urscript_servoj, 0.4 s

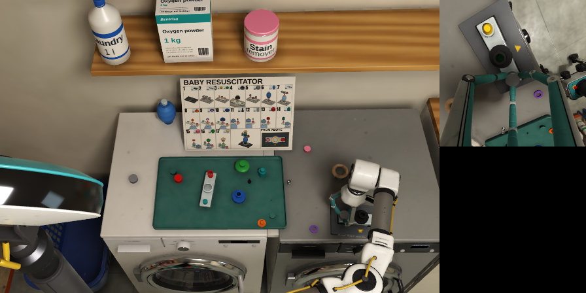R joints 81 79 -86 63 -89 84 44, 485 -643 46, 0 1 -100, -50 87 1, 27, tips 0 -20 198, 17 10 199, -17 10 198. Torso joints 362. Base. Camera -200 -289 1564, 54 5 -84, 3 -100 -4
servoj([1.4173, 1.3764, -1.4985, 1.1012, -1.5547, 1.4577, 0.7730])
rq_move(216)
set_thumb([0.000, -0.020, 0.198])
set_index([0.017, 0.010, 0.199])
set_middle([-0.017, 0.010, 0.198])
set_torso([0.362])
set_base([0.000, 0.000, 0.0000])

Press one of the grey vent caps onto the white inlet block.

servoj([1.4142, 1.3750, -1.4983, 1.1005, -1.5535, 1.4541, 0.7734])
rq_move(210)
set_thumb([0.000, -0.023, 0.199])
set_index([0.019, 0.011, 0.199])
set_middle([-0.019, 0.011, 0.199])
set_base([0.000, 0.000, -0.0005])
